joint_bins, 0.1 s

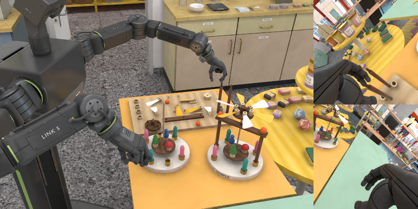R joints 114 75 -97 129 78 -73 48, 454 -250 334, 0 -1 -100, 99 17 0, 30, tips 12 18 104, 20 61 105, 6 60 105, -8 34 55, -18 33 50. L joints 100 64 -109 75 78 -49 34, 615 467 222, -1 -2 -100, -96 -27 1, 28, tips 12 -19 105, 20 -60 105, 6 -59 106, -8 -34 55, -18 -33 50. Torso joints 782. Base. Camera 668 -802 909, -22 80 -56, 97 26 -1

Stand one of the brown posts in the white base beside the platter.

128 128 128 128 128 128 128 95 128 128 128 128 128 128 128 128 128 128 128 128 128 128 128 126 124 128 121 128 127 132 88 128 128 128 128 128 128 128 128 128 128 128 128 128 128 128 128 128 128 128
